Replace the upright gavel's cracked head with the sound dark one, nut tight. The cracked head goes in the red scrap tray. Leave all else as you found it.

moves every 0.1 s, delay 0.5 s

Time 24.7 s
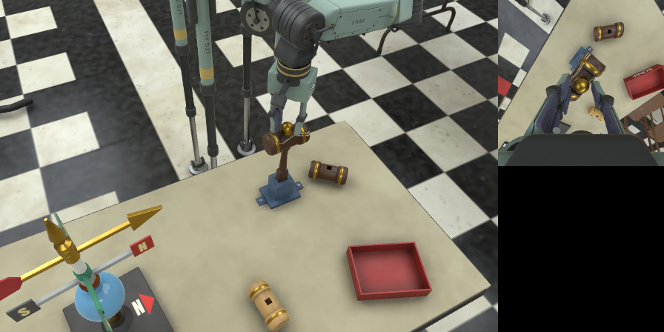C551 R519657412500600500587500451036e582620472

R500500500500555500500e500502499
R500500500500554500500e500500500
R500500500500555500500e500498501
R500500500500555500500e500500500
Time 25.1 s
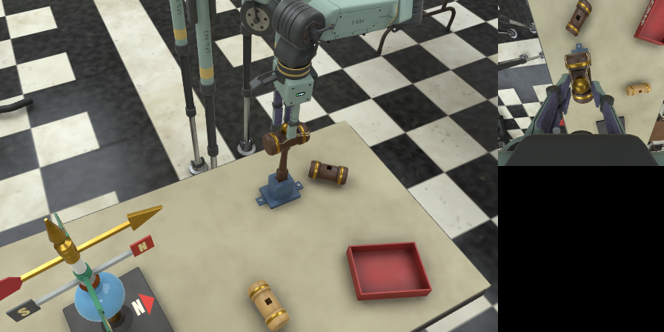C551 R519657412500600500523500403036e582620472

R500500500500555500500e500501499
R500500500500554500500e500503498
R500500500500555500500e499497501
R500500500500554500463e500502499
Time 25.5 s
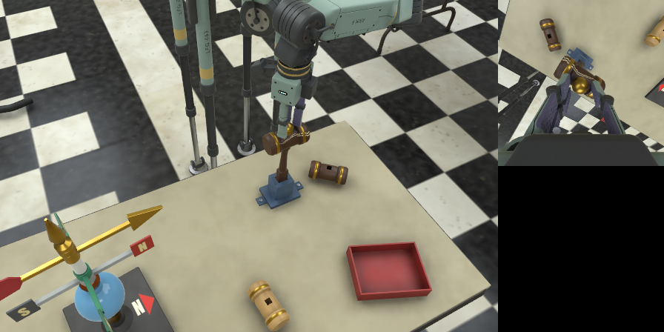C551 R519657412500600500445500417036e582620472

R500500500500544500500
R500500500500532500500
R500500500500517500500
R500500500500506500500
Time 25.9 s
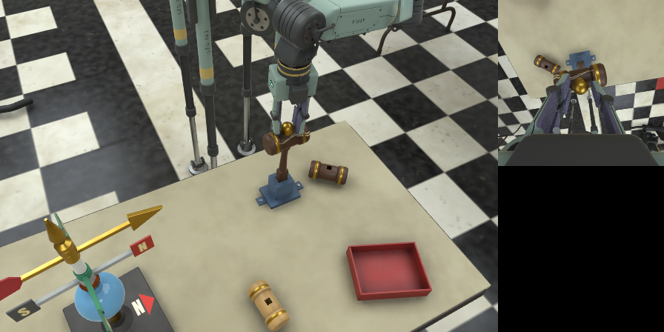C551 R519657412500600500402500483036e582620472

hold
hold
hold
hold
